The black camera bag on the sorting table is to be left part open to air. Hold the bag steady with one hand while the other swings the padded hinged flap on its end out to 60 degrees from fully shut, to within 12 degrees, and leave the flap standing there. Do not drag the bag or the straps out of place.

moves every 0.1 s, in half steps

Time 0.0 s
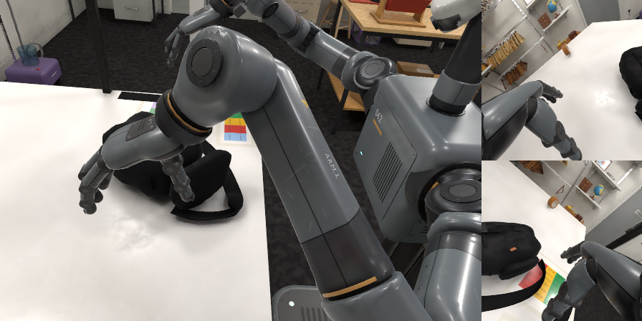C540 R480593452499600500400499501096t517487622i529606624m506607625r482607621e559593507 L474587334501600500600499499096t517513622i529394623m506393625r482393621e551586274

hold
Rt507504501i500503499m500501500
Rt537526501i501512494m500509498r500504499
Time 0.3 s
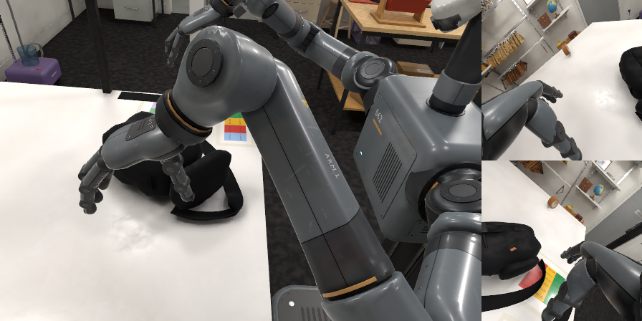C540 R480593452499600500400499501096t519488622i529607623m506607625r482607621e559593507 L474587334501600500600499499096t517513622i529394623m506393625r482393621e551586274

Rt558556488i503527483m500525493r499513495
Rt549580467i504531477m500533487r497527485
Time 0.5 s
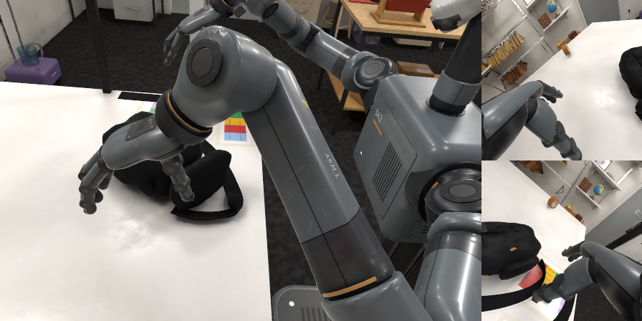C540 R480593452499600500400499501094t543502624i530613621m506613624r482610620e559593507 L474587334501600500600499499096t517513622i529394623m506393625r482393621e551586274

Rt509586454i503523481m500529484r497530480
Rt482562464m500520485
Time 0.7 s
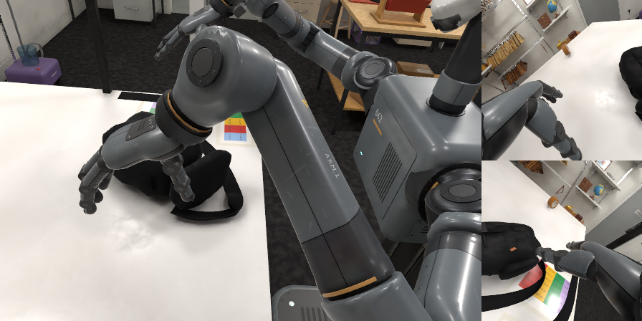C540 R480593452499600500400499501063t582556601i532633607m506638615r480628611e559593507 L474587334501600500600499499096t517513622i529394623m506393625r482393621e551586274

Rm500511490r499509491
Ri500502497m500505494r500504495
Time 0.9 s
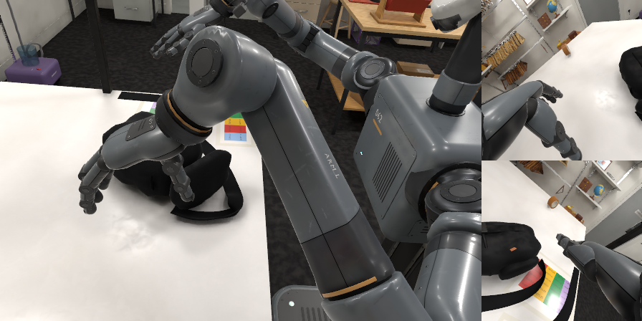C540 R480593452499600500400499501028t564600575i533637603m506651604r478642600e559593507 L474587334501600500600499499096t517513622i529394623m506393625r482393621e551586274

Rt494504499i501505494 Lm500501500r500501500
R500502497500498500500 L503500507500502500500t500495502i499506501m500506500r501506500
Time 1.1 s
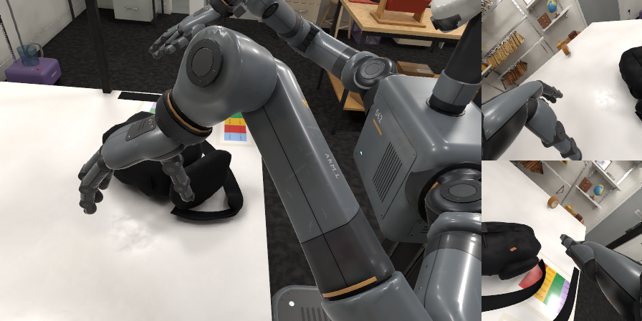C540 R480593452499600500400499501026t560602574i533637603m506652602r478644597e559593507 L474587334501600500600499499096t517513622i529394623m506393625r482393621e551586274

R497504493499494502500t499501500 L505502514500506500500t500489502i499511501m500512500r501512500
R497510488498488503500 L511506530500510500500i499511501m500512500r501512500
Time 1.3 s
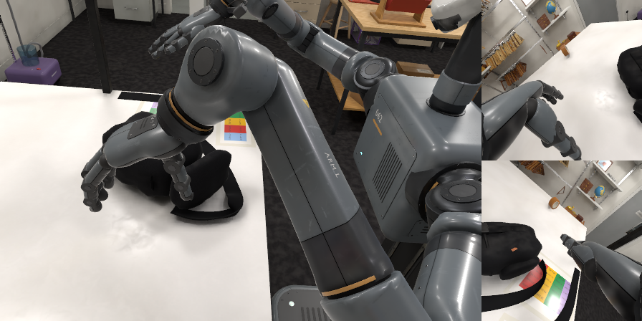C540 R480593451499600500400499499027t559603574i533639601m506653601r478644597e559594507 L474587335501600500600499497090t517507623i528401625m506400625r483400621e550586275

R492516480498480506500 L518510550500516500500t500489500i499512500m500512500r501512500
R489522475497474508500 L524514566500524500500t500490500i499512500m500512500r501512500
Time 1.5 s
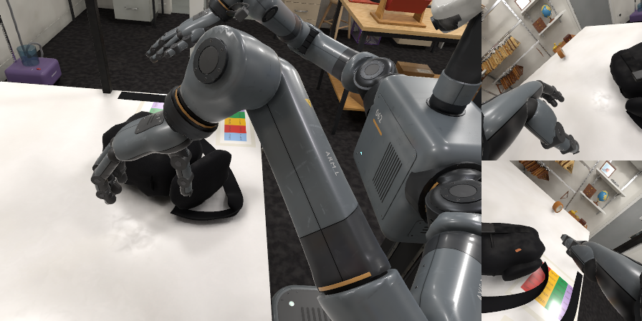C540 R479595449497600499400497492026t559603574i533639601m506653601r478644597e559595507 L476588340501600500600499491076t517501624i528408625m506407625r483408621e549587275

R488524472494468508500t499500500 L527516579500528500500t500490500m500505500r500505500
R488528469494466508500 L528518584500530500500t500496500m500505500r500505500
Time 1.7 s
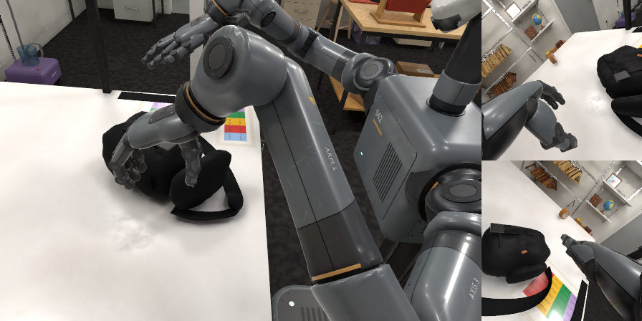C540 R477597446494600497402494480026t558603574i533639601m506653601r478644597e559598507 L479590348501600500598499481063t517494624i527416625m506414625r484414621e547588277

R486530468495466511500 L529520586500530500500t500497500m500503500
R487530471495468511500 L529520583500530500500t500501500m500501500
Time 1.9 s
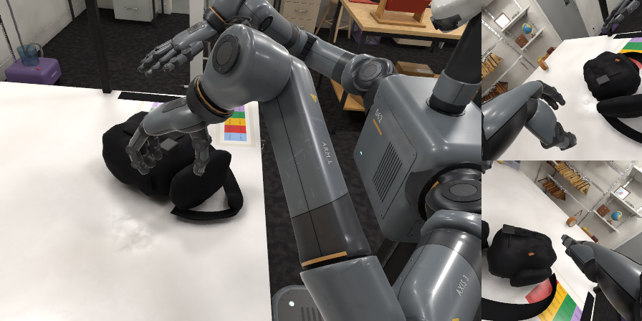C540 R476601442491599495406490468026t558603574i533639601m506653601r478644597e559602506 L483592358501600499595499470059t517492624i527417625m506416625r484416621e543589280

R488530469494466508500 L529520583502530501500t500495500i500504500m500501500
R488532472494466508500 L529522583502530501500t500499500i500501500
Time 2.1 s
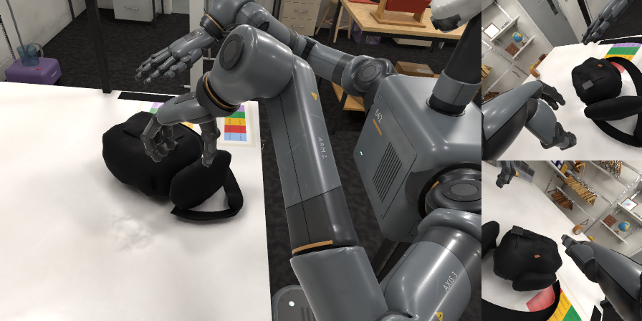C540 R474604439489599492411486456026t558603574i533639601m506653601r478644597e559605506 L486594367500600500591500459058t517491624i527418625m506416625r484417621e540591283

R488534472495466511500 L529526583500530500500t500497500i500502500m500502500
R488534472495468511500i500503496 L527526582500530500500t499500500i500498500m500501500
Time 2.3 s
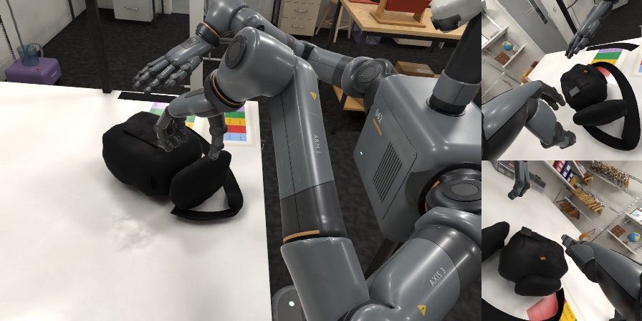C540 R473608435486598488418482446026t558603574i533639601m506653601r478644597e559609505 L489597376500600499586500449055t517490624i527419625m506417625r484417621e537592287

R489534475494468508500 L527526579500528500500
R491534479495470506500 L527526572503526500500
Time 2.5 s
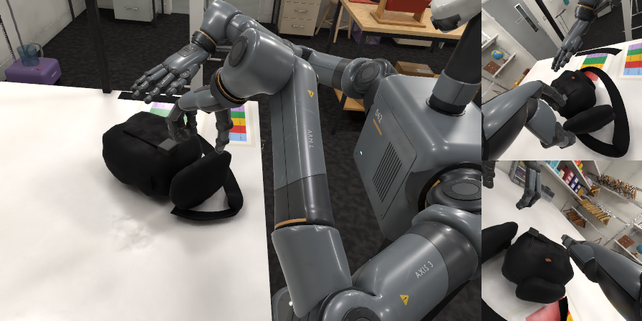C540 R471611433485598485426479436027t558603574i533640601m506653601r478644597e559612504 L492600384500600499580499440056t517490624i527417625m506417625r484417621e533594291

R494530481497472508500 L523526564503524500500
R495524484497480508500 L518522550500518500500
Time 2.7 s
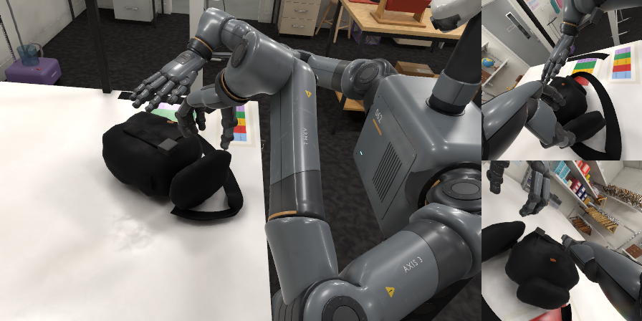C540 R471615430484597482434476429027t558603574i533640601m506653601r478644597e558614503 L495603391500600500574500433056t516490624i527417625m506417625r484417621e531596295

R495520489498488503500 L513518539500512500500
R497514493499494502500 L510514527
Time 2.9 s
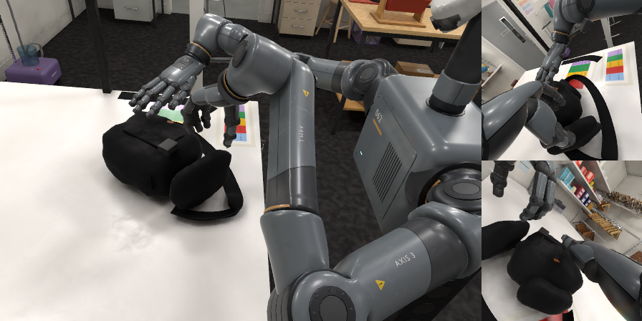C540 R470617429483597481438474426027t558603574i533640601m506653601r478644597e558616502 L497605396500600499571499429056t516490624i527417625m506417625r484417621e529596298

R498508496 L507510517e496500505
R500504497500500500500 L504506508
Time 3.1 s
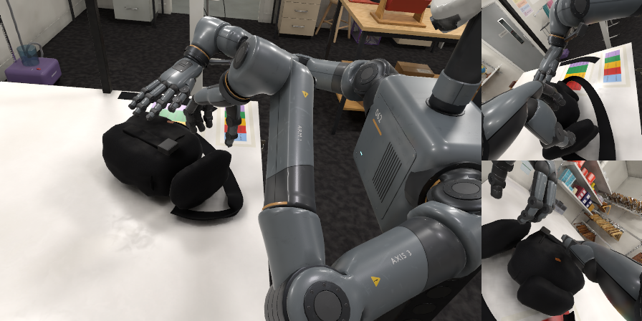C540 R470618429483597480439474425027t558603574i533640601m506653601r478644597e558617502 L498606398500600500570500429056t516490624i527417625m506417625r484417621e529596299

R501502498 L502502501
R501500498
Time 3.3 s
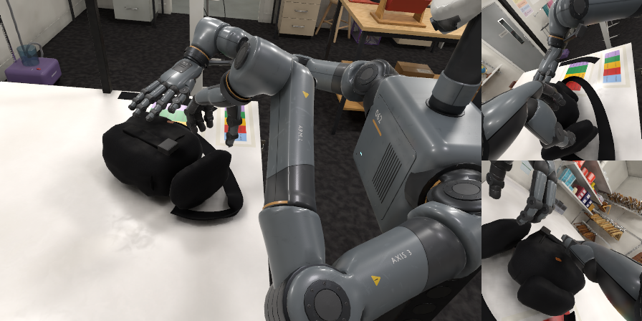C540 R470618429483597480439474425027t558603574i533640601m506653601r478644597e558617502 L498607398500600500570500429056t516490624i527417625m506417625r484417621e529596299

hold
hold
R501504496 L501510496
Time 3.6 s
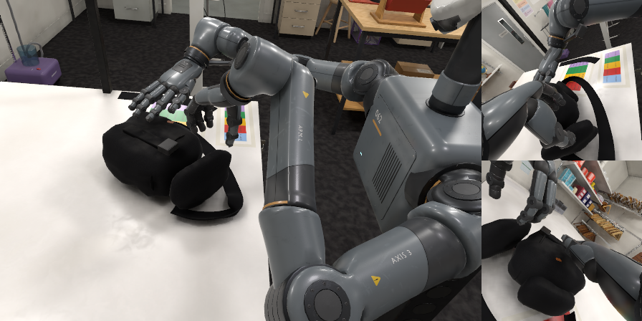C540 R470618428483597480439474425027t558603574i533640600m506653601r478644597e558617502 L498607398500600500570500429056t516490624i527417625m506417625r484417621e529596299

R504512488 L504526488
R504526488 L505546486
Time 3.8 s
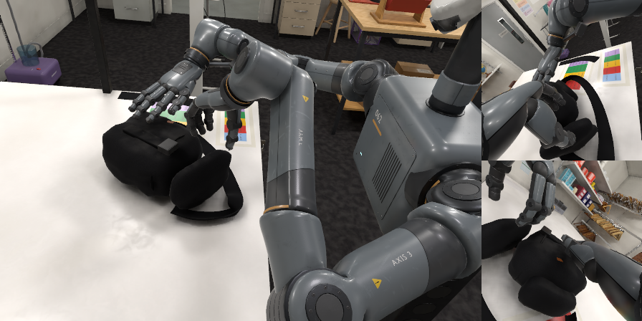C540 R470620427483597480439474425027t558603574i533640600m506653601r478644597e558618502 L498609397500600500570500429056t516490624i527417625m506417625r484417621e530598297

R500540493 L503564492502502501500
R500542497498500499500 L500566497
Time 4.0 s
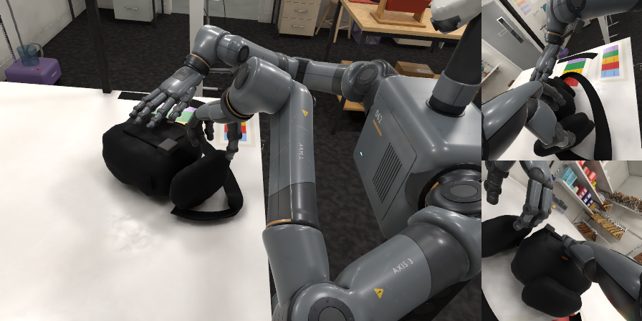C540 R470623426483597480439474425027t558603574i533640600m506653601r478644597e559619501 L498616396500600500570500429056t516490624i527417625m506417625r484417621e531602295

R502538501 L499558502
R500536503i500501499 L499542502
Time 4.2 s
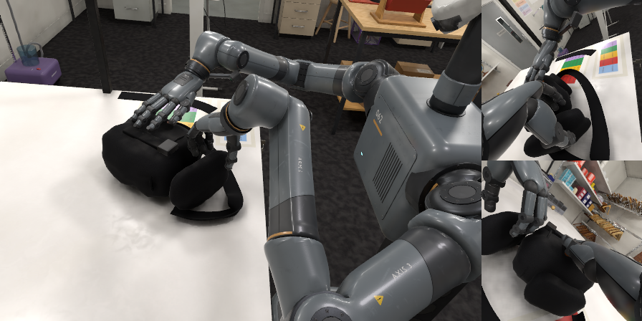C540 R470626426482596478439472426030t558603574i533644595m506655598r478644596e560621502 L498622396500600501570501428056t516490624i527417625m506417625r484417621e533605294

R499532502i500496504m500499502r500500501 L497528500
R498526499i500496503m500496506 L497514500
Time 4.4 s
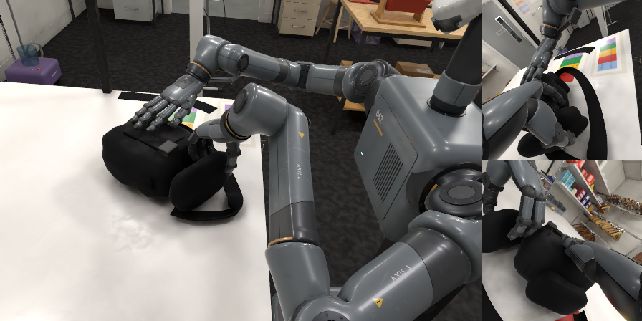C540 R470628427481596477439470426032t558603574i534646593m506657596r478646595e561622502 L499625396500600501570501428056t516490624i527417625m506417625r484417621e533606293

Ri500497503m500494507r500498503 L497506500
Rm500493508r500499501
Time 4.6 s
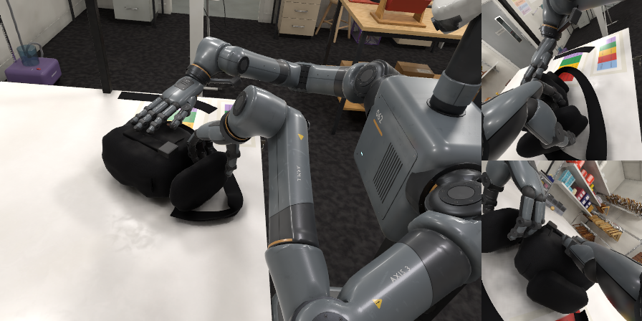C540 R470628426481595477439470426031t558603574i534645593m506657597r478646595e561623502 L499626396500600501570501428056t516490624i527417625m506417625r484417621e533607293

Ri499496505m500493508r500498502
Rm500494507
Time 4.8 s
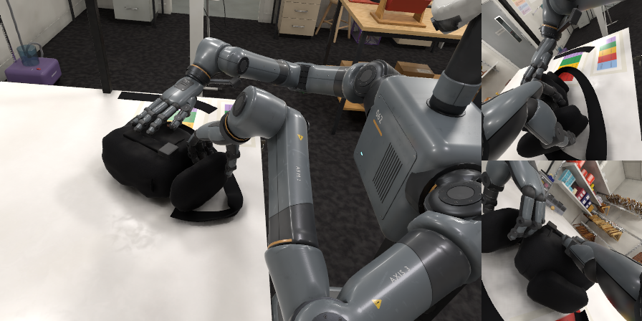C540 R470629426481596477439470426031t558603574i534645593m506656597r478645596e561623502 L499626396500600501570501428056t516490624i527417625m506417625r484417621e533607293

Ri500497503m500494507
Ri500497503m500494507
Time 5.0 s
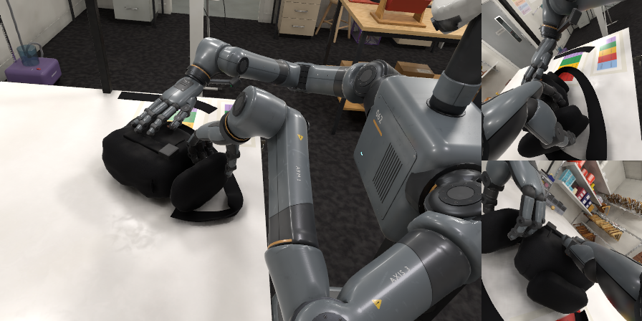C540 R470629426481596478439471426029t558603574i533643595m506654599r478643598e561623502 L498626396500600501570501428056t516490624i527417625m506417625r484417621e533607293

Ri500497503m500494507r500500499 L497500500
Ri500497503m500494507
Ri500497503m500494507r500500498 L497500500
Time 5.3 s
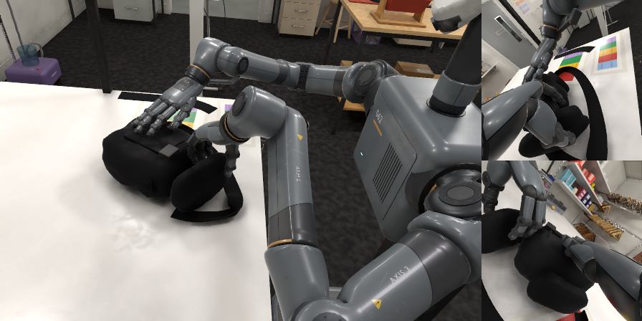C540 R470629426481596478439471426028t558603574i533642596m506654600r478643599e561622502 L498626396500600501570501428056t516490624i527417625m506417625r484417621e533607293

Rm500494507r500501498
Rm500493507r500501497
Ri500498503r500501496 Lt500498500i500503500m500503500r500503500
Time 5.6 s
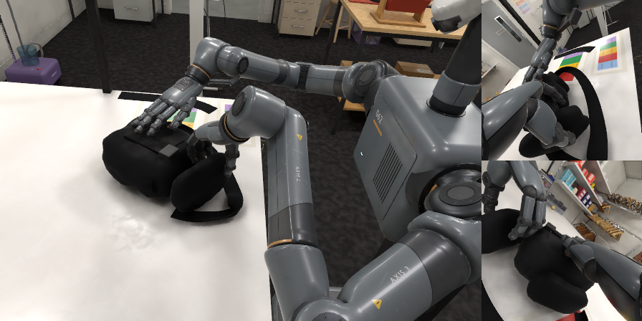C540 R470629426481596478439471426028t558603574i533642596m506653601r478643599e561622502 L498626396500600501570501428056t516490624i527417625m506417625r484417621e533607293

R500512503m500493507r500502495 Lt500492500i499509500m500509500r501509500
R500514503i500497504m500493508r500502495 L500504500t500489500i499512500m500512500r501512500
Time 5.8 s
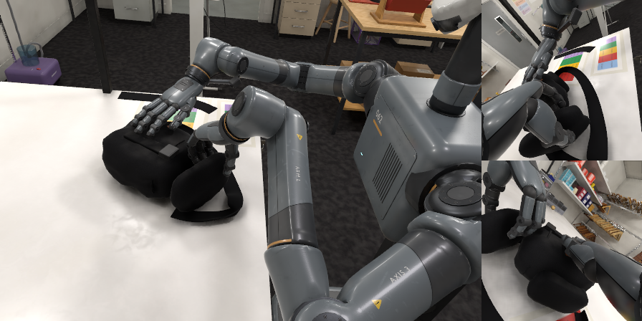C540 R470629426482596478439471426029t558603574i533643596m506654600r478644595e561622502 L498626396500600501570501428045t516485624i526423625m506423625r485423621e533607293

Ri500498503r500501500 Lt500489500i499512500m500512500r501512500
R500516503 L497504500t500489500i499513500m500512500r501512500
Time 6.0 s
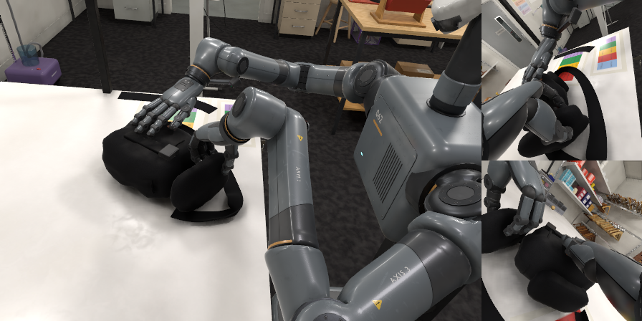C540 R470629426481596478439471426029t558603574i533643596m506654600r478646595e561623502 L498626396500600501570501428031t516478624i526431625m506431625r485431621e534607293

Rm500492509 L498502499t500489500i499508500m500510500r501511500
R499516502i500498503 L500502497498502499500t500501499m500500499r500500499
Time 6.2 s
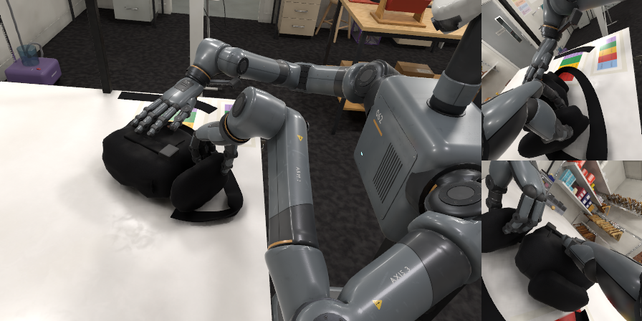C540 R470629426481596478439471426030t558603574i533644596m506655599r478645596e561623502 L498626396499600501570501428028t516478625i525434625m506434626r486433622e534607293

Rm500491510r500499501 L500504497498504499500t501490497i500504498m500502498r500503499
R500516500i500499502 L500504497t502482495i499507497m500504498r500504499
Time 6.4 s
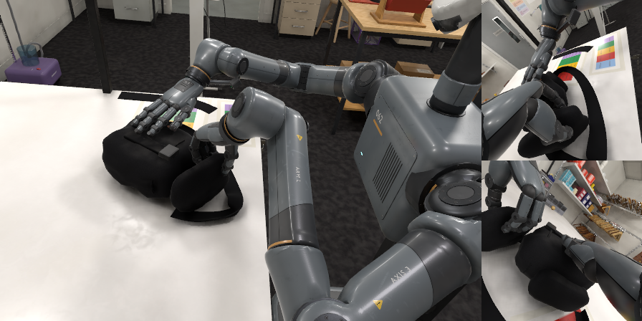C540 R470629426481596477439471426030t558603574i533644596m506655599r478645596e561623502 L499626396500600500568500427028t516478624i525435625m506433624r486433621e534607293

Ri500497503 L500502497500502500500t503477494i499510497m500506498r500503499
L500500497500504500500r500504499
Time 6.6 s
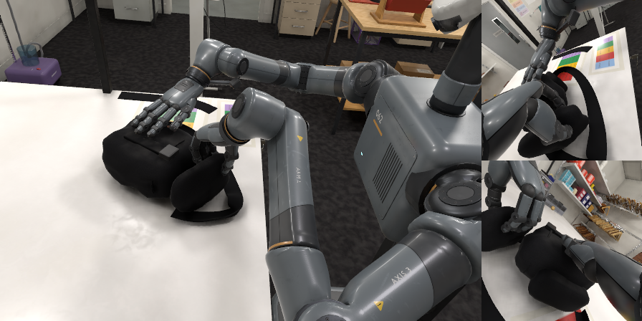C540 R470629426481595477439470426029t558603574i533643596m506654600r478644597e562623502 L499626396500600500568500426026t517477623i525434625m506433625r486433621e534607293

Ri500497504 L502498494501506498500i499511497
Ri500498502 L505492489501510498500t502479495
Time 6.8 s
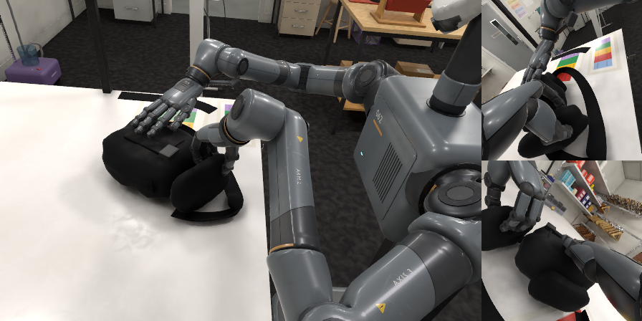C540 R470629426481595477439470426029t558603574i533643597m506654600r478644597e562623502 L499626395500600501565500424026t517477624i525434625m506433625r486433621e534607292

Ri500497502m500491510 L510484480500520500500
Ri500498501 L513480472500528500500
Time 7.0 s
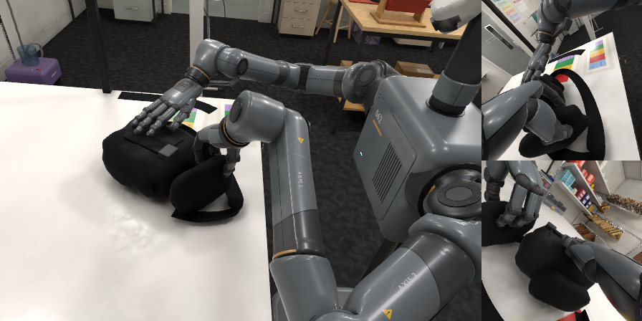C540 R470630426481595477439470426030t558603574i533644595m506655600r478644597e561623502 L500625393500600501561500421026t517477624i525434625m506433625r486433622e536607290

Ri500496503m500491510 L513482465500534500500
L513486462499536502500
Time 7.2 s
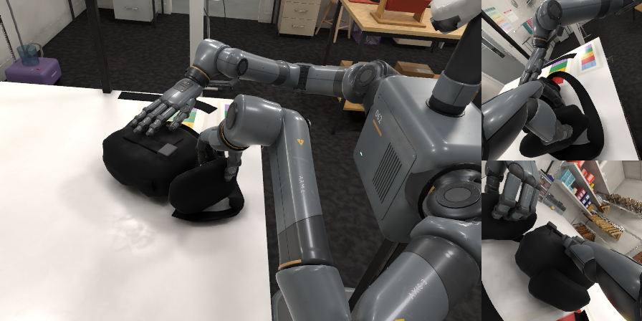C540 R470630426481596477439470427030t558603574i534644594m506655599r478644597e561623502 L502624388500600501547500412026t517477624i525434625m506433625r486432622e539606286

Rm500490510 L509486460499538502500
Ri499496505 L507490460500538500500
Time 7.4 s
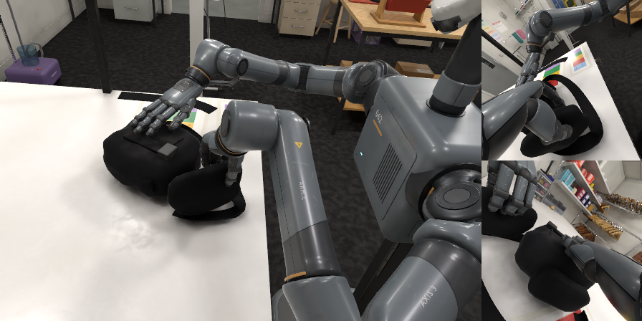C540 R470629426481596477439470427030t558603574i534644594m506655599r478644597e561623502 L503623384500600501534501406026t517477624i525434625m506433625r486432622e542606283

Ri499495506m500490510 L505492459500538500500
Rm500488512 L502494460499536502500
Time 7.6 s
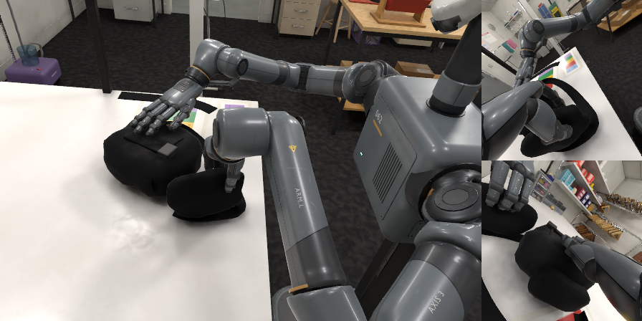C540 R470629426481596477439471427030t558603574i534644594m506654599r478644597e561623502 L504623381500600501524501403026t517477624i525434625m506433625r486432622e544606281

Ri499495506m500487512 L497496463499532502500
Ri499495506m500487512 L495496469498526499500
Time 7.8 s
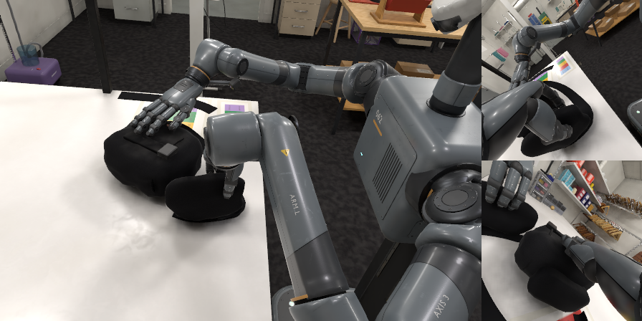C540 R470629426481596477439470427029t558603574i533643595m506653600r478644597e561623502 L504623376500600501509501400026t516477624i525434625m506433625r486432622e546606279

Ri499496505 L495500479498518499500e504494495
Ri499495506 L495504489499512502500
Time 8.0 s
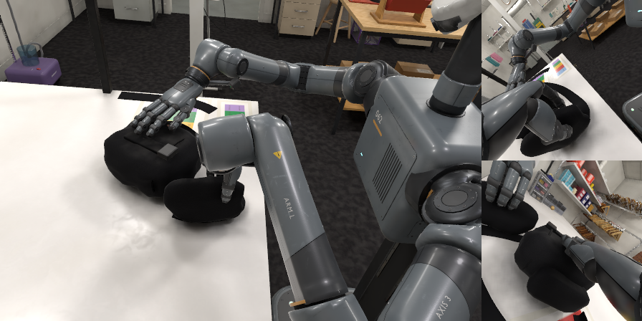C540 R470629426481596477439470427028t558603574i533643596m506653601r478644597e561623502 L504623374501600501503501400026t516477624i525434625m506433625r486432622e546606279

Rm500489511 L496506495
Rm500489511 L496506499
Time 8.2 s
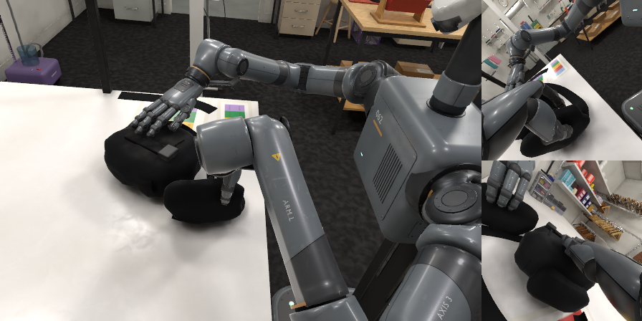C540 R470629426481596477439470426028t558603574i533643596m506653601r478644597e561623502 L504624373500600501501501400026t517477624i525434625m506433625r486433622e547606279

Rm500489512 L497504500
Rm500488512
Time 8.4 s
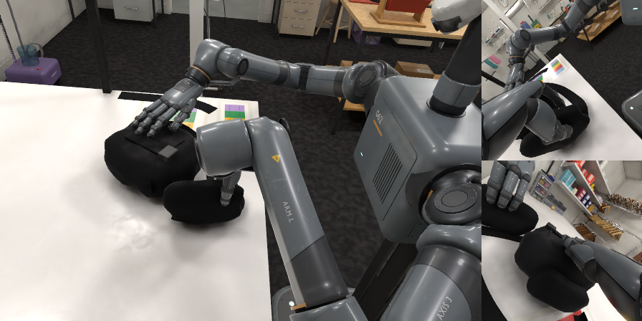C540 R470629426481596477439471426028t558603574i533642597m506653602r478644597e561623502 L504625373500600501501501400026t517477624i525435625m506433625r486433622e547607279

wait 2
L499500502t501485497i499508498m500505499r500504499
Rm500489511 L498498503t500496499i500502499m500501499r500501500
